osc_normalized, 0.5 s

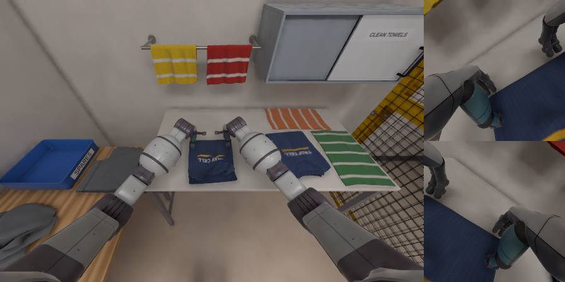R 808 -99 52, 2 0 -100, 100 3 2, 65, tips 21 15 153, 30 100 154, 6 100 154. L 799 119 51, 2 0 -100, -100 -4 -2, 65, tips 21 -15 153, 30 -101 155, 6 -100 154. Base. Head 0 46. Camera 117 0 763, 69 0 -72, 0 -100 0

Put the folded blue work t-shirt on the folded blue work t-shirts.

[-0.042, -0.025, -0.124, 0.000, 0.000, 0.000, -0.09, 0.000, 0.000, 0.000, 0.000, 0.000, 0.000, 0.000, 0.000, 0.000, -0.036, 0.019, -0.125, 0.000, 0.000, 0.000, -0.09, 0.000, 0.000, 0.000, 0.000, 0.000, 0.000, 0.000, 0.000, 0.000, 0.000, 0.000, 0.000, 0.000, 0.000]
